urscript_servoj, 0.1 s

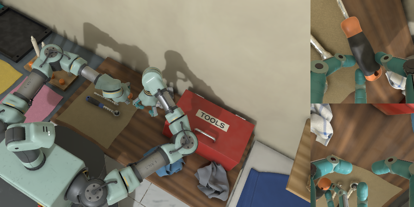R joints 92 33 -74 97 144 -136 -64, 510 -164 128, 0 0 -100, -100 1 0, 34, tips 0 -25 132, 21 12 132, -22 13 132. L joints 98 11 -98 103 -144 102 64, 545 -18 69, 48 2 -88, 88 2 48, 27, tips 0 31 147, 18 -10 145, -9 -9 145. Torso joints 239. Base. Camera -85 -412 1232, 49 18 -85, 49 -87 10
servoj([1.6079, 0.5714, -1.2906, 1.6843, 2.5209, -2.3724, -1.1171]) # right
rq_move(194) # right
set_thumb([0.000, -0.025, 0.132]) # right
set_index([0.021, 0.012, 0.132]) # right
set_middle([-0.022, 0.013, 0.132]) # right
servoj([1.7188, 0.1866, -1.7120, 1.7911, -2.5081, 1.7725, 1.1228]) # left
rq_move(206) # left
set_thumb([0.000, 0.031, 0.147]) # left
set_index([0.018, -0.010, 0.145]) # left
set_middle([-0.009, -0.009, 0.145]) # left
set_torso([0.239])
set_base([0.000, 0.000, 0.0000])

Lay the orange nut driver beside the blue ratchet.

rq_move(193) # right
servoj([1.7343, 0.1740, -1.7155, 1.8904, -2.5276, 1.8393, 1.2180]) # left
rq_move(233) # left
set_thumb([0.000, 0.011, 0.140]) # left
set_index([0.016, 0.002, 0.141]) # left
set_middle([-0.001, 0.010, 0.136]) # left
set_base([0.000, 0.000, 0.0001])
